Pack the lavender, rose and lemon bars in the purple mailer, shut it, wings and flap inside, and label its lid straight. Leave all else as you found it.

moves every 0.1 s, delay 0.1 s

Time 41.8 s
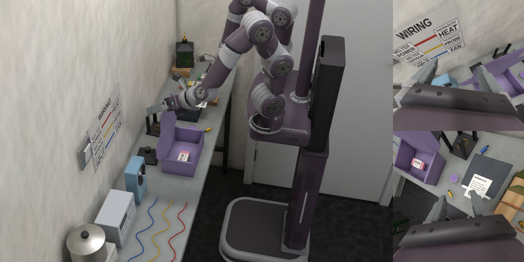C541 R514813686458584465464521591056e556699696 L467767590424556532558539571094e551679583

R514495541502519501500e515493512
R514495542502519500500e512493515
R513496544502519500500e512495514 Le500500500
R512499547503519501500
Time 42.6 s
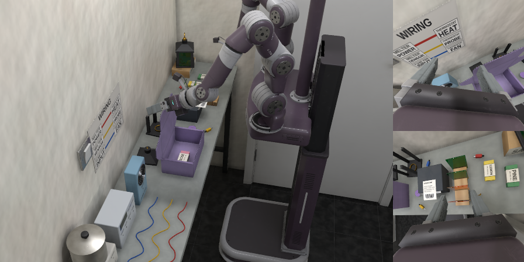C541 R521813727443582497515514598056e568699710 L467767590424556532558539571094e551679583

R479523546509505504500
R475525541509503504500
R474526537508502504500
R479521530506502503500
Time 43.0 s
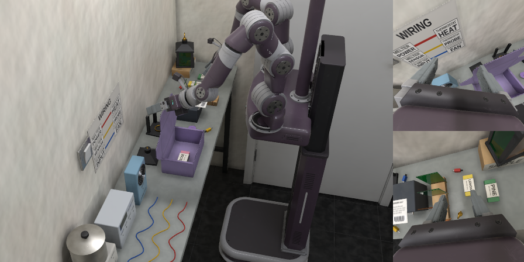C541 R510825749438578511521503598056e561717721 L467767590424556531558540571094e551679583

R485515522504502502500
R492508511
hold
R501498500
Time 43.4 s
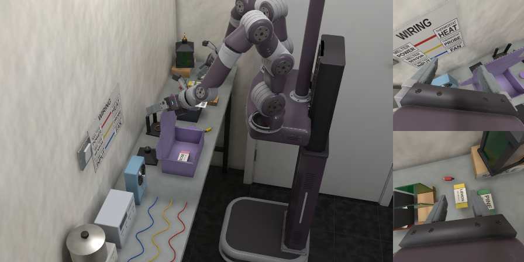C541 R505830755437577514522501597056e558722723 L467767590424556531558540571094e551679583

hold
R500501500
R497509500
R493519501
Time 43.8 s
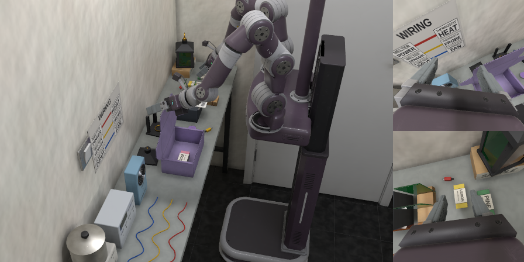C541 R505830755437577515523500597056e558723723 L467767590424556531558540571094e551679583

R490526501
R489528502
R491524501501501500500
R494519501
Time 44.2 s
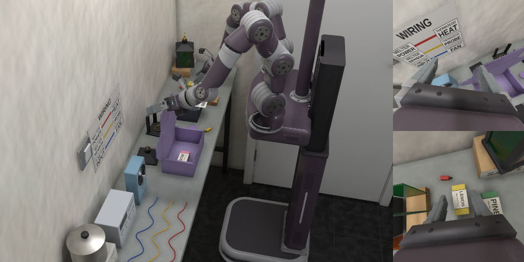C541 R500842756438577514523500597056e554733726 L467767590424556531558540571094e551679583

R496514500
R497510500
R499505500
R500501500
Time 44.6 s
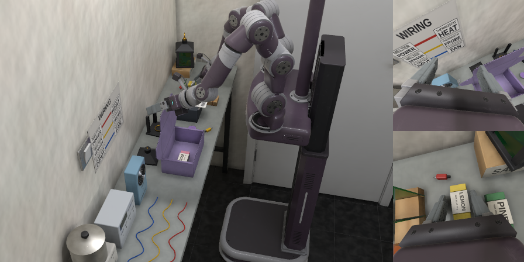C541 R498848756438577515523500597056e552740726 L467767590424556531558540571094e551679583

hold
R501499499500500500472
hold
hold
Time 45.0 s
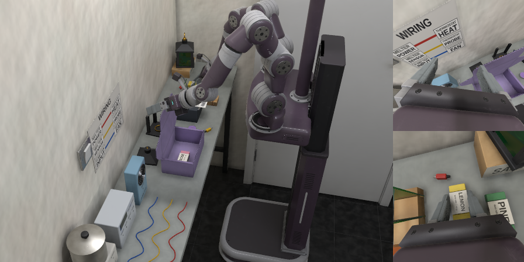C541 R498848756438577515524500597039e552741726 L467767590424556531558540571094e551679583

hold
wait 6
R503485498
R506471498
R508463498
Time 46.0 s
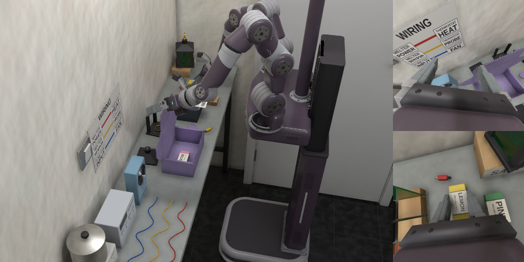C541 R499844756438577516524500597039e552738726 L466767591424556531558540571094e551679583

R507458497
R504453496
R502451493500499500500
R500461482498496499500
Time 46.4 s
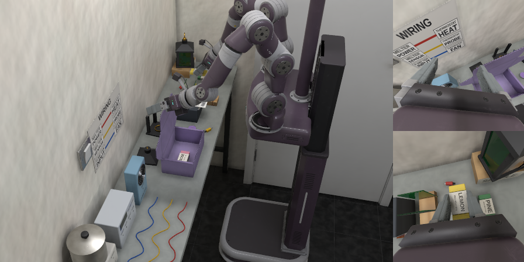C541 R501825754438577516524499597039e557722722 L467767590424556531558540571094e551679583

R498476468496492498500
R498488455495489497500
R498494445495487496500
R498497441494485496500
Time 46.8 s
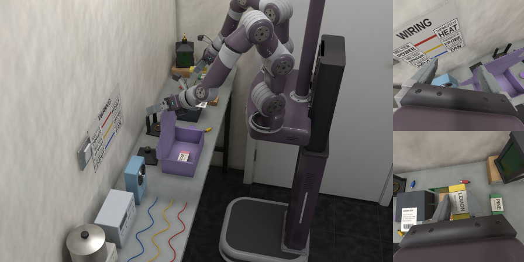C541 R501816739439579505512503599039e558709715 L467767590424556531558540571094e551679583

R498497440494484496500
R498498440495483496500
R498498441496482497500
R499497442496482497500
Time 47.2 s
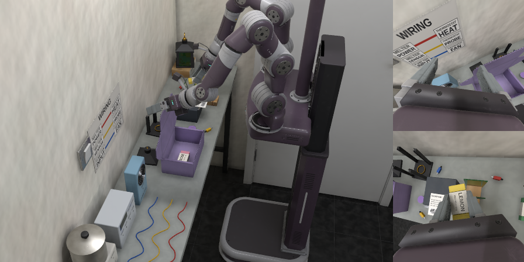C541 R499815713446583486488510599039e554704706 L467767590424556531558540571094e551679583

R499496442497481498500
R499497442498480499500
R499497443498480499500
R499497445498481499500
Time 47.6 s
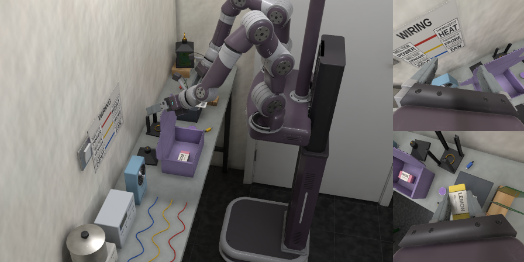C541 R498814684456584468458513590039e549702695 L467767590424556531558540571094e551679583

R500497446498481500500
R500497446498480501500
R499497447499480502500
R498498447499481503500
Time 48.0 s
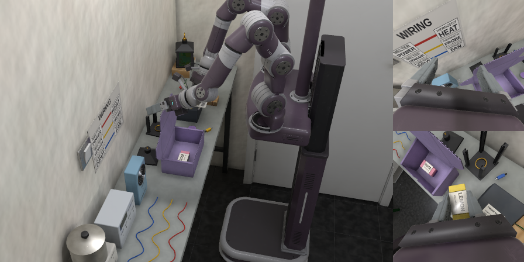C541 R498813661467583456434513574039e545702684 L467767590424556531558540571094e551679583

R497499446499481503500
R497499446499481504500
R496500445498481505500
R495501447498482506500
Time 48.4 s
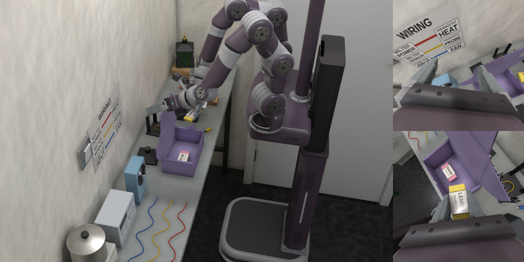C541 R496813637477582447415510552039e540705673 L467767590424556531558540571094e551679583

R494501447498483506500
R493502446497484506500
R493503448497485506500
R494502457498488506500
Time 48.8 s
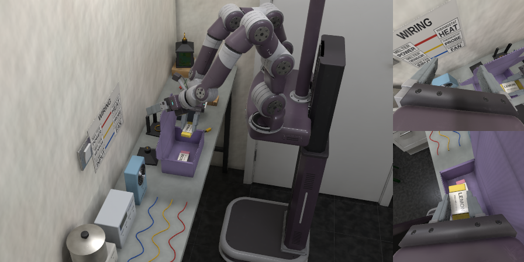C541 R492815613484578440405503530039e536711661 L467767590424556531558540571094e551679583

R496500468498492505500
R499499483
R501499495499499501500
hold
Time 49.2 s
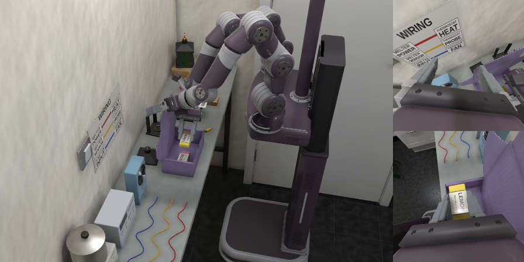C541 R491815604485577438403500523039e535714657 L467767590424556531558539571094e551679583

hold
hold
hold
R501499501
R501498502
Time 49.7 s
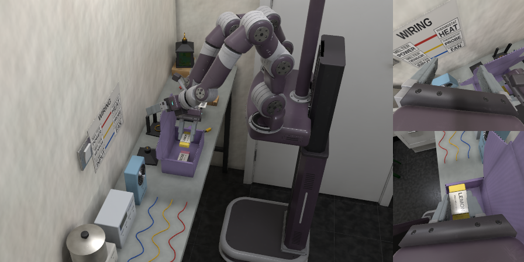C541 R491816604485577438403500523039e535714657 L467767590424556531558539571094e551679583

hold
hold
hold
R496512502
R491525504
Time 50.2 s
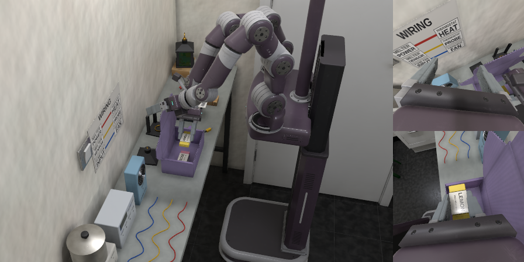C541 R491816604485577438403500523039e534716657 L467767590424556531558539571094e551679583

R492534504
R495538503
R498536502
R500530502
